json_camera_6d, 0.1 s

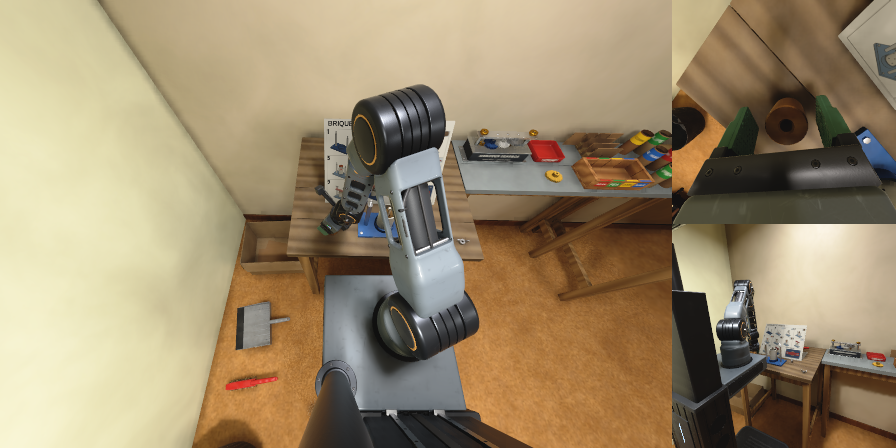R -21 -8 818, -34 20 92, 59 -71 38, 72. Base. Head 0 62. Camera 1593, 0 -47 -88
{"arm": {"position": [-0.021, -0.008, 0.818], "rotation": [-0.732, -0.670, -0.126, 0.589, -0.715, 0.377], "gripper": 0.072}, "base": [0.000, 0.000, 0.000], "head": [0.000, 1.080]}

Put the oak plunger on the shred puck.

{"arm": {"position": [-0.021, -0.008, 0.818], "rotation": [-0.731, -0.670, -0.126, 0.590, -0.714, 0.377], "gripper": 0.040}, "base": [0.000, 0.000, 0.000], "head": [-0.001, 1.078]}
